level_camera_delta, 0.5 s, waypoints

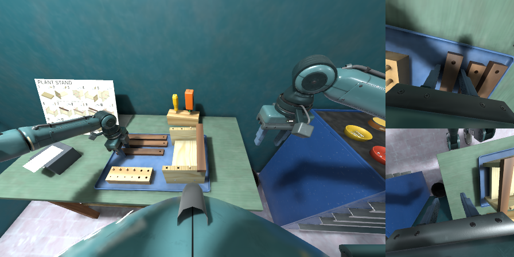R 236 315 258, -1 100 0, -100 -1 2, 50. L -338 539 376, 1 100 0, 3 0 100, 44. Base. Head 0 45. Camera 560, 0 71 71, 100 0 0

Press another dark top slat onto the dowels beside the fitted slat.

R500500500 L499500501500500500456 B500500500
